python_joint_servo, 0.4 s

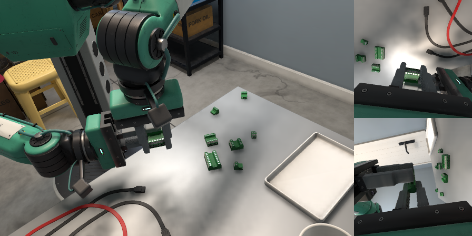R joints 63 -18 -73 50 -36 37 1, 550 423 113, -19 98 1, -1 1 -100, 14. L joints -53 123 44 94 111 -77 -143, 587 429 118, -4 -1 -100, 18 -98 0, 30. Torso joints 576. Camera 939 515 473, -76 -9 -64, -2 99 -12
right.servo_j([1.097, -0.313, -1.281, 0.872, -0.633, 0.646, 0.021])
right.gripper.move(0.014)
left.servo_j([-0.916, 2.155, 0.760, 1.647, 1.933, -1.349, -2.489])
left.gripper.move(0.030)
torso.move(0.576)

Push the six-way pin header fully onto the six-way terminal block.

right.servo_j([1.097, -0.313, -1.281, 0.871, -0.633, 0.648, 0.021])
right.gripper.move(0.000)
left.servo_j([-0.912, 2.150, 0.753, 1.663, 1.932, -1.358, -2.478])
left.gripper.move(0.000)
